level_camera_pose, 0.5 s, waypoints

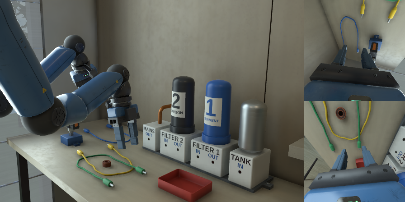R -76 310 884, 16 98 -14, 68 0 73, 46. L -244 196 1131, 16 90 41, -85 33 -40, 46. Base. Camera 410, 0 19 98, 100 -1 0
R481578471516598486568500573046 L439549533516590541415533460046 B500500500

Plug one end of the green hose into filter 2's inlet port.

R481578471515598486568500573046 B528534458
